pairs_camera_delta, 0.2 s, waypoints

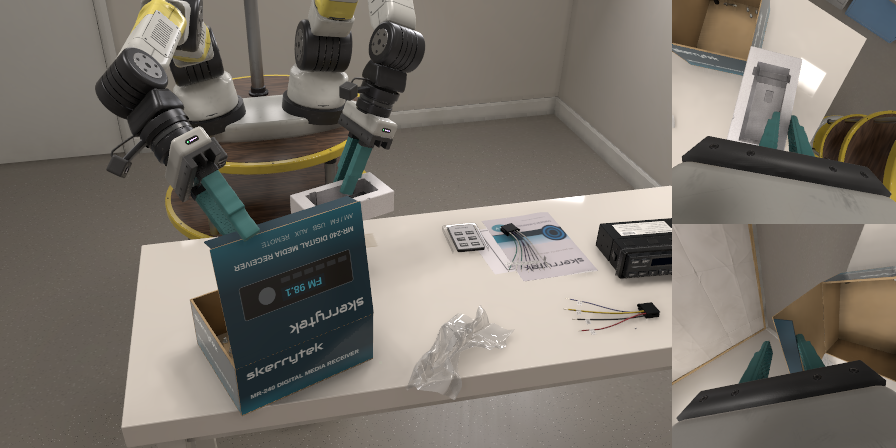R -122 16 912, 60 79 -11, -30 35 89, 42. L 15 -73 1269, -34 88 33, -48 -46 74, 16. Camera 781, -2 -84 -54

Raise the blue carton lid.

R: position x=+9 y=+10 z=-7 rotation rx=+1.8 ry=+0.0 rz=+0.8 grip=-7 | L: position x=+0 y=+0 z=+0 rotation rx=+0.0 ry=-0.2 rz=-0.1 grip=-3
